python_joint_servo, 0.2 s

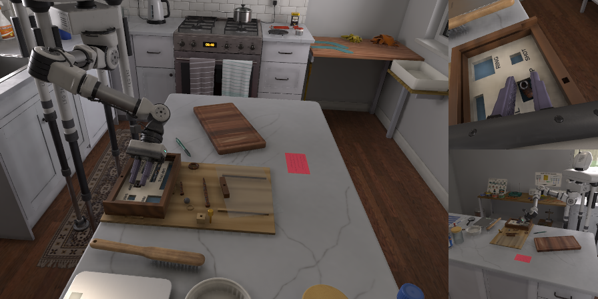R joints 57 104 -113 110 -134 88 121, 797 -207 960, 43 -69 -59, -85 -53 0, 23. Torso joints 688. Base. Camera 1512 -570 1570, -59 60 -54, 70 71 3
arm.servo_j([0.989, 1.821, -1.965, 1.918, -2.340, 1.528, 2.104])
arm.gripper.move(0.023)
torso.move(0.688)
base.move(0.000, 0.000, 0.000)

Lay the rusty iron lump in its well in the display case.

arm.gripper.move(0.028)
